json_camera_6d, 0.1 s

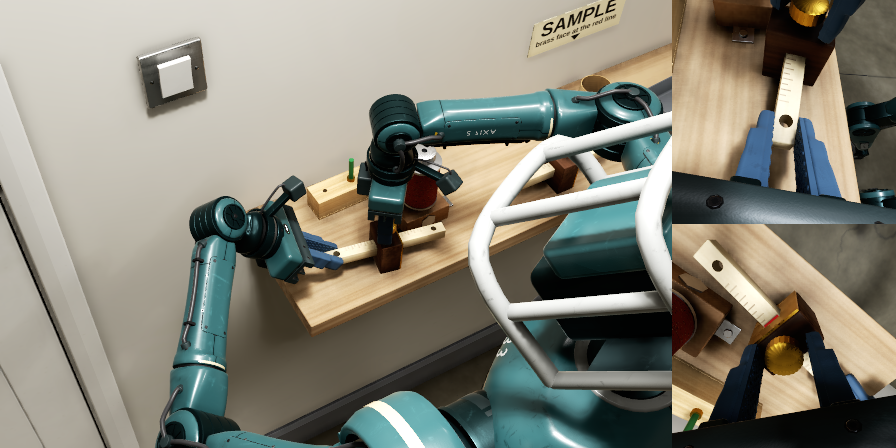R 75 2 1313, 0 63 78, -18 76 -62, 35. L -8 47 1323, 71 23 66, 31 74 -60, 17. Base. Camera 1084, 1 -64 -76
{"right": {"position": [0.075, 0.002, 1.313], "rotation": [0.985, 0.139, -0.107, -0.175, 0.764, -0.621], "gripper": 0.035}, "left": {"position": [-0.008, 0.047, 1.323], "rotation": [0.626, -0.634, -0.453, 0.314, 0.737, -0.598], "gripper": 0.017}, "base": [0.000, 0.000, 0.000]}

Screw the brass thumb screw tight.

{"right": {"position": [0.076, 0.002, 1.313], "rotation": [0.985, 0.138, -0.108, -0.175, 0.765, -0.620], "gripper": 0.000}, "left": {"position": [-0.008, 0.047, 1.323], "rotation": [0.627, -0.634, -0.454, 0.313, 0.738, -0.598], "gripper": 0.000}, "base": [0.000, 0.000, 0.000]}
